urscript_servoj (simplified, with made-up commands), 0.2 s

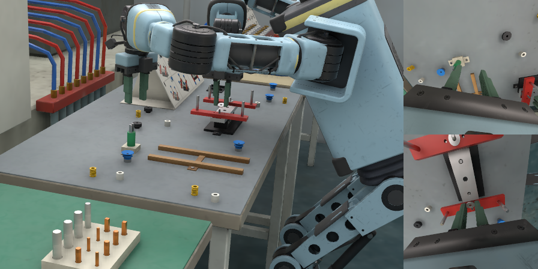R joints 138 6 -105 113 -77 71 13, 353 36 93, -1 0 -100, -100 0 1, 19. L joints 126 44 -91 96 95 -93 26, 543 240 134, 0 0 -100, -44 -90 -1, 42. Torso joints 366. Base. Camera -25 1723 581, 23 -92 -32, -96 -27 6
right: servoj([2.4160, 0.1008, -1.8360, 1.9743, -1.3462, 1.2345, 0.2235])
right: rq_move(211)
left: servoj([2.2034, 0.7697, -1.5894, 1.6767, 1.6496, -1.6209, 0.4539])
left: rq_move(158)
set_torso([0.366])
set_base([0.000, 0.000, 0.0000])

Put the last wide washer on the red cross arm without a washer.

right: servoj([2.4118, 0.0827, -1.8337, 1.9582, -1.3455, 1.2356, 0.2265])
right: rq_move(225)
left: servoj([2.2030, 0.7722, -1.5891, 1.6793, 1.6485, -1.6197, 0.4538])
set_base([0.000, 0.000, -0.0001])
